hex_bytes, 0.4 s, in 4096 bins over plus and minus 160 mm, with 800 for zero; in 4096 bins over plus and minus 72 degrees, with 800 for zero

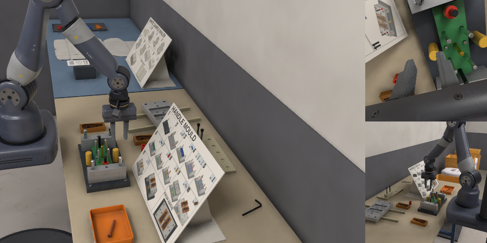R -169 758 1197, 0 100 -1, -95 0 -32, 32. Base. Camera 899, 4 49 87, 100 -7 0

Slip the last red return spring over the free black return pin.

5734C4916800800800B60800800800
